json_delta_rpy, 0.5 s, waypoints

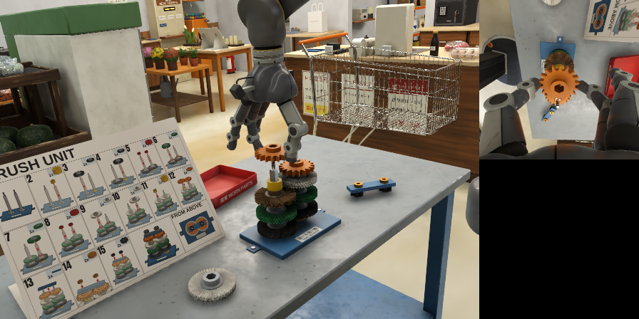R 480 323 1012, 1 0 -100, 98 22 1, 69, tips 0 -47 176, 30 99 174, 0 45 178, -30 96 176. Base. Camera -225 771 1306, 83 -43 -35, -49 -87 -9

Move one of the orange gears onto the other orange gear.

{"arm": {"position": {"x": 14.7, "y": -66.3, "z": 9.3}, "rotation": {"roll": -0.4, "pitch": 0.2, "yaw": 9.5}, "grip": 0.36, "thumb": {"thumb_x": 0.0, "thumb_y": 16.2, "thumb_z": -2.7}, "index": {"index_x": 0.0, "index_y": -3.7, "index_z": 1.9}, "middle": {"middle_x": 0.0, "middle_y": -23.7, "middle_z": -4.7}, "ring": {"ring_x": 0.0, "ring_y": -2.1, "ring_z": 0.7}}, "base": {"forward": 0.2, "left": 0.0, "turn_left": 0.0}}
